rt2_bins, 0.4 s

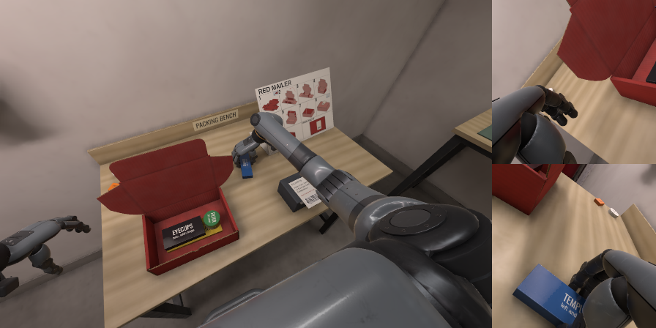R 613 -246 19, 0 0 -100, 26 97 0, 39, tips 17 17 123, 26 73 124, 6 73 124, -15 73 121. L 433 319 152, 0 1 -100, -90 43 0, 82, tips 16 2 123, 28 -95 125, 6 -96 125, -17 -96 121. Base. Head -24 50. Camera 121 -31 652, 59 -26 -77, -41 -91 0

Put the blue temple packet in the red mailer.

0 128 128 151 128 128 128 189 128 128 128 128 128 128 128 128 128 128 128 128 128 128 128 128 128 128 38 128 128 128 128 128 128 128 128 128 128 128 128 128 128 128 128 128
